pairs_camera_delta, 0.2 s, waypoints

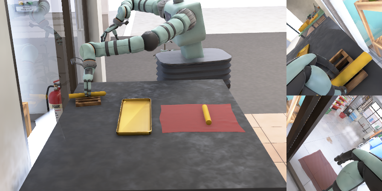R -205 -336 2362, 3 94 34, -97 11 -21, 81, tips 13 -10 103, 18 89 104, 3 90 105. L -259 -12 1737, -5 94 33, -17 -33 93, 30, tips 13 -17 105, 17 -60 105, 3 -60 105. Base. Camera 606, -3 -94 -34

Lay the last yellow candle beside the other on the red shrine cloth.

R: position x=+0 y=+0 z=+0 thumb thumb_x=+0 thumb_y=+0 thumb_z=+0 index index_x=+0 index_y=+0 index_z=+0 middle middle_x=+0 middle_y=+0 middle_z=+0 | L: position x=+0 y=+3 z=+1 grip=-8 thumb thumb_x=+0 thumb_y=-5 thumb_z=+0 index index_x=+0 index_y=+4 index_z=+0 middle middle_x=+0 middle_y=+6 middle_z=+0 | base forward=+0 left=+0 turn_left=+0.0
